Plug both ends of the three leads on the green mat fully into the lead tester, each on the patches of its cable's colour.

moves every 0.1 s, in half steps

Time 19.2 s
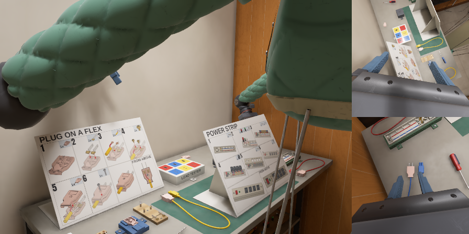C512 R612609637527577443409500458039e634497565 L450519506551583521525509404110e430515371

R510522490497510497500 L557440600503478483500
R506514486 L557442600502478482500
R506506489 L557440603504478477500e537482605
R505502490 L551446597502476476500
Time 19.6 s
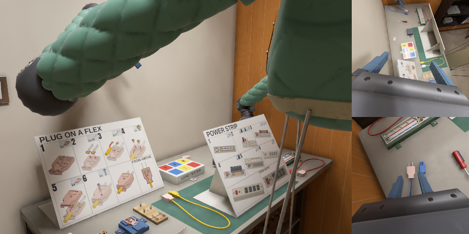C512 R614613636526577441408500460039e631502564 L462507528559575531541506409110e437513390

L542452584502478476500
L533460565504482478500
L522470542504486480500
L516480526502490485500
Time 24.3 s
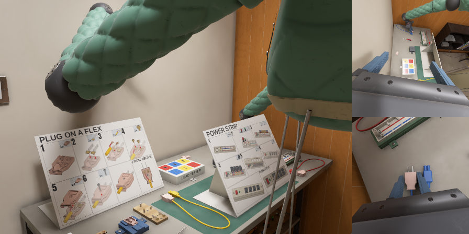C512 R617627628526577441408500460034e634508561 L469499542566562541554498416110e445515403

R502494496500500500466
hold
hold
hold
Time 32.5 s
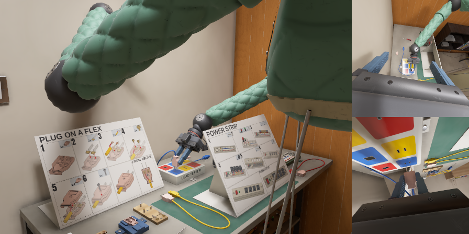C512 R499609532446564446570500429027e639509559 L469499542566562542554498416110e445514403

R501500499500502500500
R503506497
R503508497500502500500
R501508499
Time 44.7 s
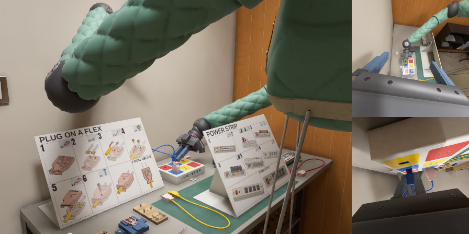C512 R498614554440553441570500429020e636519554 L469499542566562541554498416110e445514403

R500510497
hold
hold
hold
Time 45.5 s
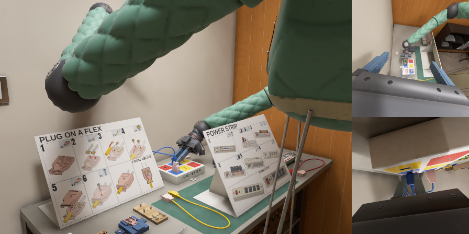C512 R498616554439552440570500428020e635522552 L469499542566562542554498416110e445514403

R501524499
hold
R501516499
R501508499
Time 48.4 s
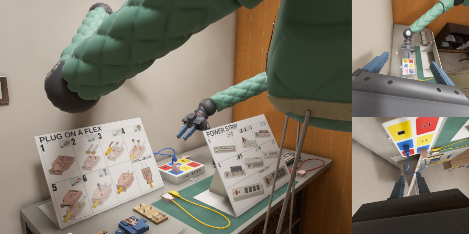C512 R504589561440554441570500428031e646500560 L469499542566562541554498416110e445514403

R502438496
R503438497e498474510
R502454496
R500476497
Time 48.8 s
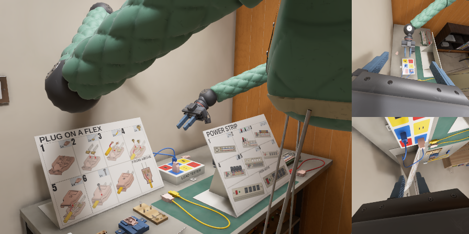C512 R505579561440554441570500428031e648491563 L469499542566562542554498416110e445514403

R500494497
hold
hold
hold
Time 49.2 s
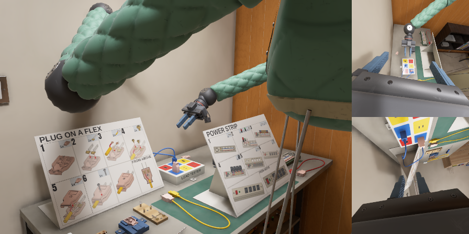C512 R505578561440554441570500429031e648491563 L469499542566562541554498416110e445514403

hold
R500496494
R500498489500498500500
R498502483499496499500
R495504474499496499500
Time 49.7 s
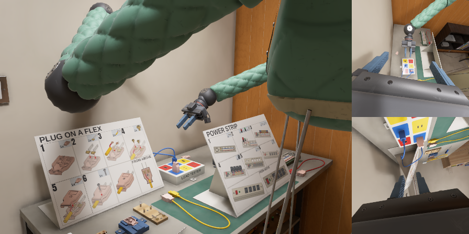C512 R504578559441554440571499429031e648492563 L469499542566562542554498416110e445514403

R494506467499494496500
R495506459499492496500e473526500
R492508450499490496500e470528500
R491510443499488496500e467532500
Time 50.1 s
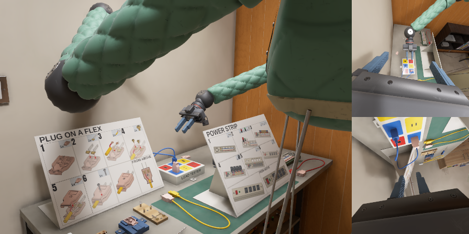C512 R503580552445554437574497433031e645495563 L469499542566562541554498416110e445514403

R490510436497486494500e463538499
R489510432499486493500e460538498
R489512426500484492500e459534500
R487512422500482492500e453534500
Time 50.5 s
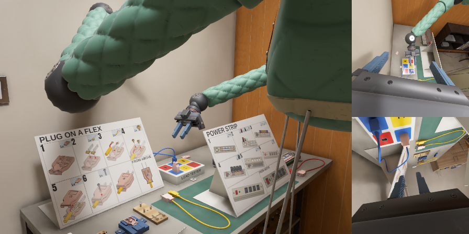C512 R500584537456556430581492442031e640499563 L469499542566562541554498416110e445514403

R489512417500480492500e450536499
R489510412500478492500e448534499
R491510408502478490500e443532501
R492508409505476490500e441530501
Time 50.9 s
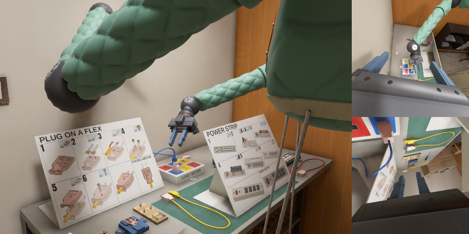C512 R497587519470559425588487455031e631504563 L469499542566562541554498416110e445514403

R494508405507474490500e435530500
R494508405509474489500e431530499
R497506405510474490500e426524500
R498504409512474489500e425518501
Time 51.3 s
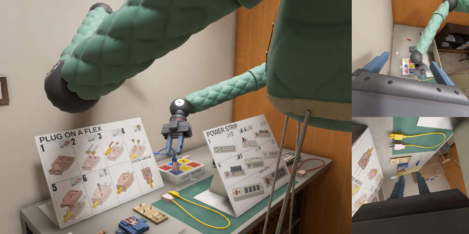C512 R496589500489565425594482471031e618508564 L469499542566562541554498416110e445514403

R501502412515472489500e419514501
R503500415519472491500e418512500
R504500422520472492500e418508500
R507500428521472494500e415502500
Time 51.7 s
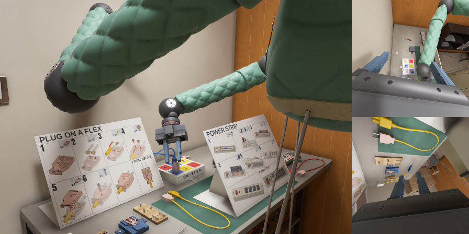C512 R496590482508574433597478488031e603510564 L469499542566562541554498416110e445514403

R508498435524474494500e414496498
R511496441527474494500e411490498
R509496448528474495500e411488498
R509494456528474498500e411482498
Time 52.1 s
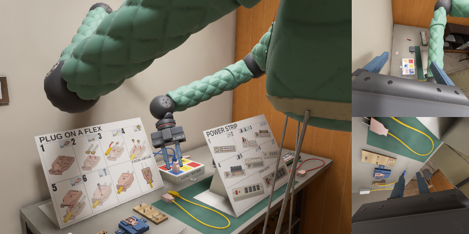C512 R498590470522584451597475502031e586507564 L469499542566562541554498416110e445514403

R508492465531476501500e412474497
R507490475532478503500e415468497
R508490482534478504500e417464495
R506488489535480506500e417462493
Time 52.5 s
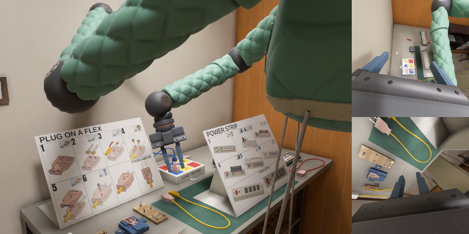C512 R499589465527592472596475511031e569501564 L469499542566562541554498416110e445514403

R503486494534482507500e421458491
R501484501534482510500e424452491
R501482507534482510500e428452490
R498478510533484513500e428448487
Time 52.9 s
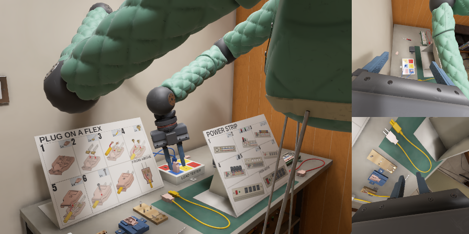C512 R500586466522597502596478519031e553491562 L469499542566562541554498416110e445514403

R497478514533486513500e432444489
R497474517532486514500e440446488
R496474520529486514500e447448487
R495472521528488515500e448440488
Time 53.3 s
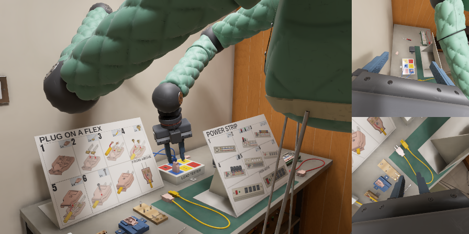C512 R499582470510596527595483525031e540480560 L469499542566562541554498416110e445514403

R492470524526490517500e454444485
R491468522525490515500e458446487
R493470522522490515500e462446486
R493468522522490515500e467448487
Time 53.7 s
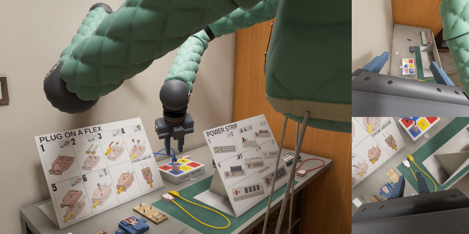C512 R497576475499591542595488529031e531468557 L469499542566562541554498416110e445514403

R492468521519492515500e469450485
R494470517518492513500e471452486
R494472517517492512500e476460486
R494472517515494510500e482464489
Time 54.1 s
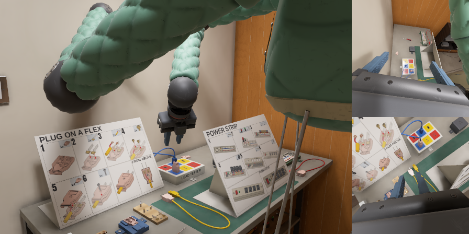C512 R495570480485583554594495534031e524458554 L469499542566562541554498416110e445514403

R495474515512494510500e485464490
R497478511510494510500e485468492
R498480510508496509500e490474495
R498482507508498506500e493478498
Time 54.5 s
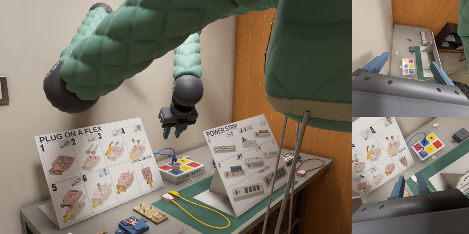C512 R494566483477577559593499538031e521452552 L469499542566562542554498416110e445514403

R498486504507498505500e496484498
R499488501e497486497
R500494500501500501500
hold
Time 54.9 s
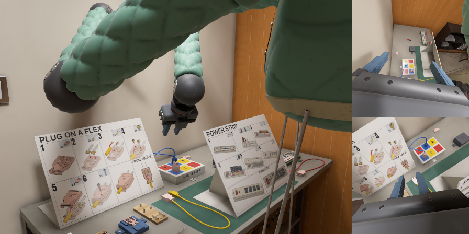C512 R494564485474575561592500539031e520449551 L469499542566562542554498416110e445514403

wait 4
R502498496
hold
R502498496
hold
hold
R502518496501498501514e515532510
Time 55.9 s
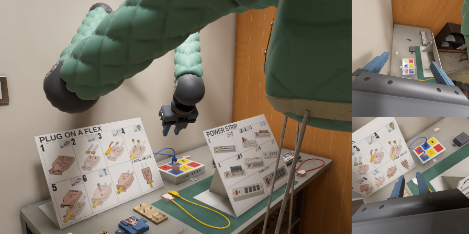C512 R494564485474575561592500538031e520450551 L469499542566562542554498416110e445514403

R502544496e525566518
R503578497500500500500
R501600499
R503622494
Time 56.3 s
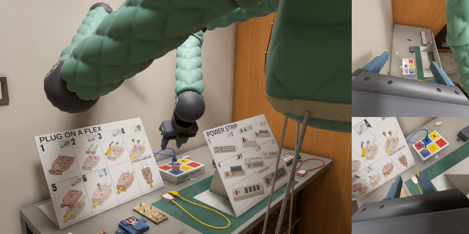C512 R494576484474574561592500539045e521465551 L469498542566562542554498416110e445514404

R506624492
R506616483e522612488
R508604479e557632499
R506578492e569608510
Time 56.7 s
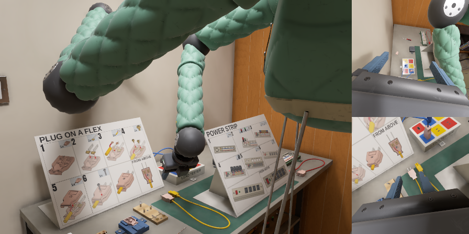C512 R495604482474574562592500539045e525489548 L469499542566562542554498416110e445514403

R500554506e559572511
R494532511e544542509
R495518507e532526508
R497508503e527518508
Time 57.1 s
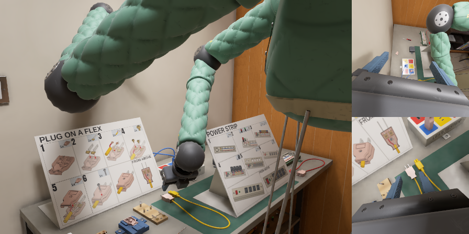C512 R494613484474574562592500539045e535501549 L469499542566562542554498416110e445514403

R497502500e522516507
Re515508505
R501498499
hold
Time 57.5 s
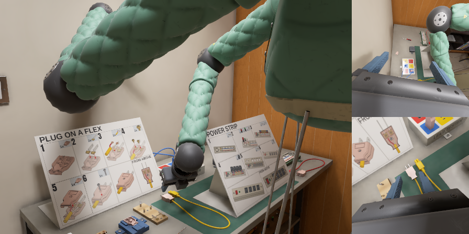C512 R494614484474575561592500539045e538503550 L469499542566562542554498416110e445514403

hold
hold
R500492497
R499484496e487482501
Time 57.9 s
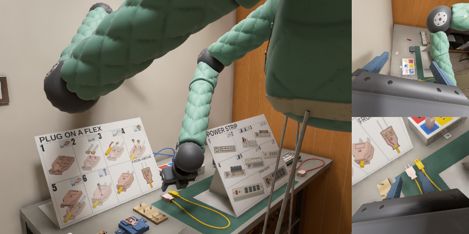C512 R494613484474575561592500539045e538503550 L469499542566562542554498416110e445514403

R497474494497502500500e474464502
R496462493e466452502
R495454494497504500500e463444501
R497450494499504499500e459436500
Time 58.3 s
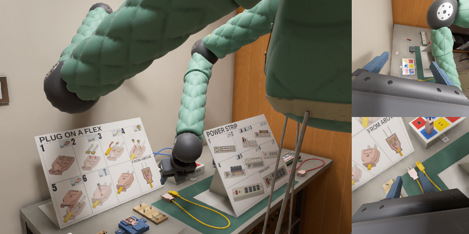C512 R493607484475576560593501538045e532495550 L469499542566562541554498416110e445514403

R502450496499504499500e460432498
R504452499499504499500e466434499
R506460500499504499500e475446499
R506470500500504497500e483462499
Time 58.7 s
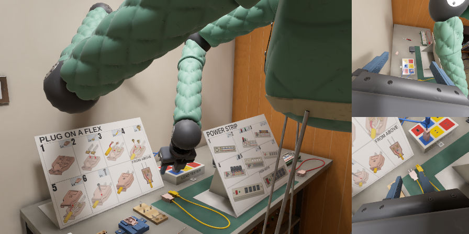C512 R493598484477577560594501535045e525482550 L469499542566562542554498416110e445514403

R504484502e492480500
hold
hold
hold
hold
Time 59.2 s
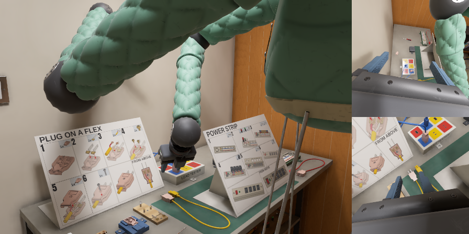C512 R494596484478577560594500534045e523479550 L469499542566562541554498416110e445514404

R502518496e518528505
R502538496e537558507
R504550499e553578511
R501548499e542566504
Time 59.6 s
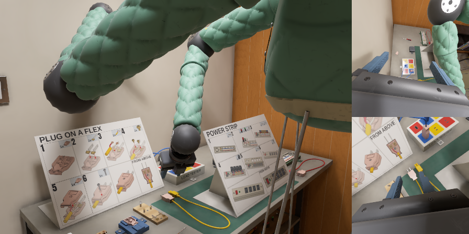C512 R494603484478577560594500534045e530489551 L469499542566562542554498416110e445514404

R503532497501498501500
R502508490
R503500483
R505504479
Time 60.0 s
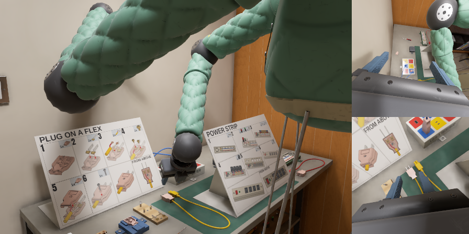C512 R494607484478576561594500535045e531495550 L469499542566562541554498416110e445514403

R502516490500502500500
R497526506e523524504
R497524511e535530508
R501516510e531522510
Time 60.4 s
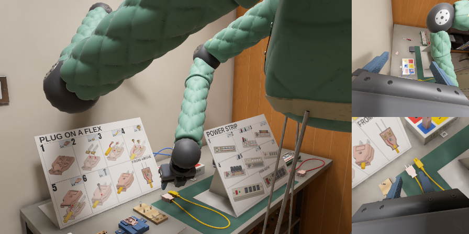C512 R494612483478576561594500534045e535500549 L469499542566562542554498416110e445514404

R500508503e515512505
R499502499
R500500497
hold
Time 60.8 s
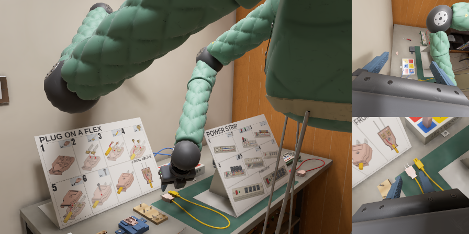C512 R493613484478576561594500534045e537502550 L469499542566562542554498416110e445514403

hold
hold
hold
hold
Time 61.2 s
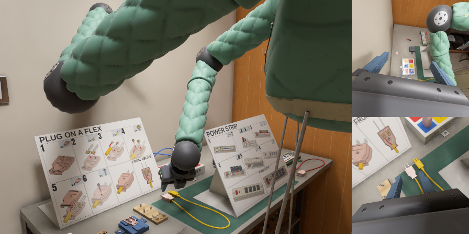C512 R494613484478576561594500534045e537502550 L469499542566562542554498416110e445514404

hold
R500496500
hold
hold
R502498496
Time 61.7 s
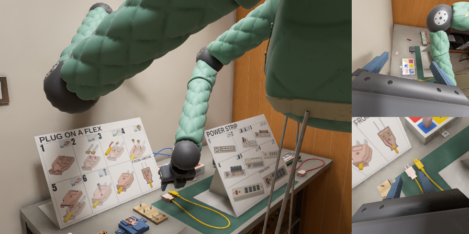C512 R493613485478576561594500534045e537502550 L469499542566562542554498416110e445514403

hold
R505490493502500496500
R510474490505500490500
R518450481508498482500
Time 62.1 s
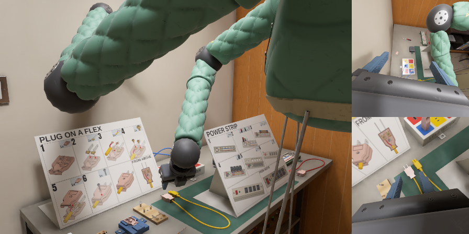C512 R495610483482576562594495534045e536501550 L469499542566562541554498416110e445514403

R528426471514498471500
R535402465519500461500e450468481
R541386459523500457500e437460476
R541382462524498458500e411432463
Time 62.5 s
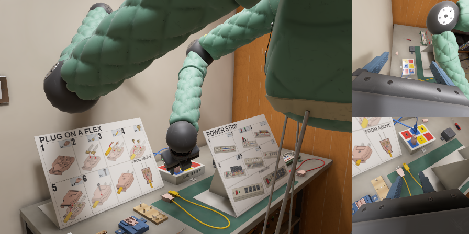C512 R501593478498571570589470533045e527495546 L469499542566562542554498416110e445514403

R537392469525496466500e399416452
R522414485523496481500e406408451
R508452503520498501500e435426465
R494488520512496519500e464450479
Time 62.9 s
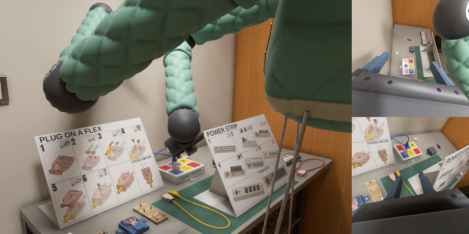C512 R506576475503558581584455529045e509479537 L469499542566562542554498416110e445514404

R482530530504496534500e494484500
R470568533491496544500
R462600527477498546500
R460612515467500538500
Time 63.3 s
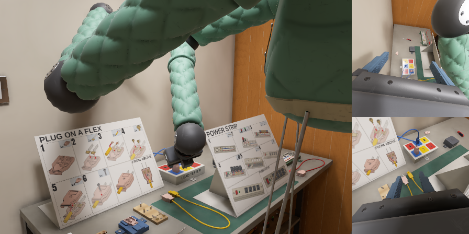C512 R500589481486562577592480533045e511481539 L469499542566562541554498416110e445514404

R466610504462502524500e568552541
R473592500468502513500e584562547
R484566504479500506500e586564540
R490542507487500504500e567546528
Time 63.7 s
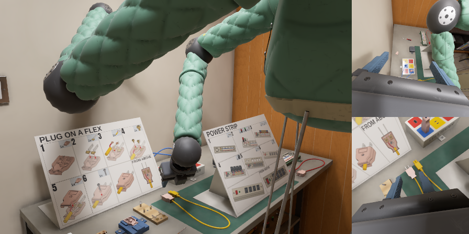C512 R494610483479575562594499534045e526494547 L469499542566562542555498416110e445514403

R494526505e546532517
R496514504e532524511
R500508500e528520510
R499500501e517510506
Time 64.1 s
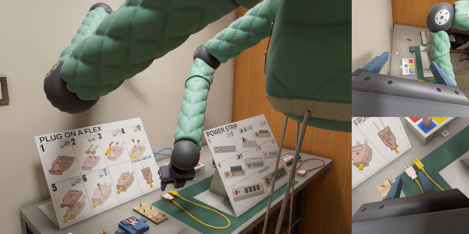C512 R493613485478576561594500534045e534500549 L469499542566562542554498416110e445514403

Re510504505
R500498497
hold
hold
hold
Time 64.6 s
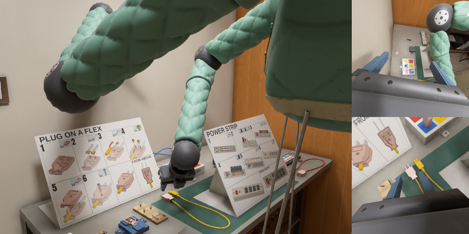C512 R493614485478576561594500534045e535501550 L469499542566562542554498416110e445514403

R499498499499496490496
R496498498499492482500
R490506504498490477500e501498501
R490518510498490474500e517514503
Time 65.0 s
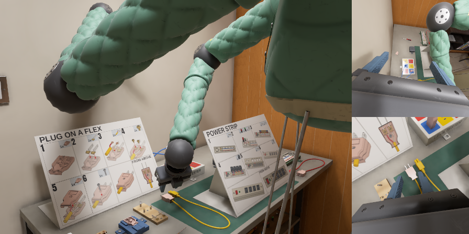C512 R492615486485580559591488539041e534499550 L469499542566562542554498416110e445514404

R492530518498494480500e515516502
R493538522499496490500
R498540521
R498534518
